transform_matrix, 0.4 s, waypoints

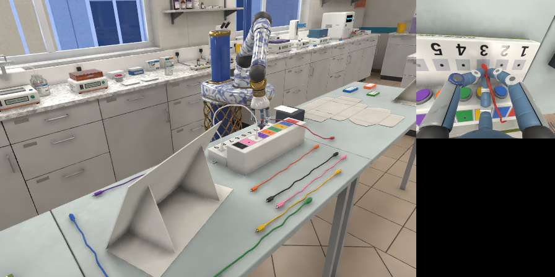R 449 -307 88, 5 12 -99, 44 89 13, 3, tips 0 -11 148, 8 6 148, -7 4 147. Base. Camera 1213 -1289 593, -70 58 -42, 66 75 -4
matrix: -0.897 0.439 0.053 0.449 0.442 0.889 0.123 -0.307 0.007 0.133 -0.991 0.088; gripper: 0.003; thumb: 0.000 -0.011 0.148; index: 0.008 0.006 0.148; middle: -0.007 0.004 0.147
base: 0.000 0.000 0.000

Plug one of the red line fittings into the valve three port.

matrix: -0.897 0.439 0.052 0.449 0.442 0.888 0.126 -0.307 0.009 0.136 -0.991 0.077; gripper: 0.000; thumb: 0.000 -0.002 0.144; index: -0.001 0.000 0.142; middle: 0.001 -0.001 0.142
